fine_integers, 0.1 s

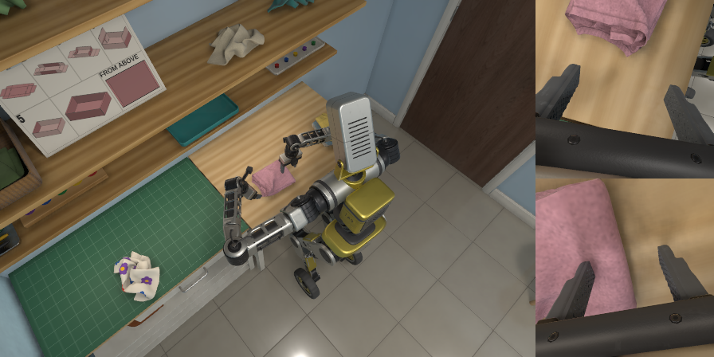R 392 22 795, 1 9 -100, -8 -99 -9, 67. L 342 280 914, 13 -46 -88, -98 -16 -6, 88. Base. Camera -327 630 2303, 42 -28 -86, -59 -81 -3
39158,2202,79467,-30445,1155,-47,6689,34160,27974,91423,21262,-18285,5950,8833,0,0,0

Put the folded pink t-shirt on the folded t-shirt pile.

39198,2368,77827,-30431,1142,-62,5488,34161,27997,91410,21262,-18284,5948,8833,3,1,2
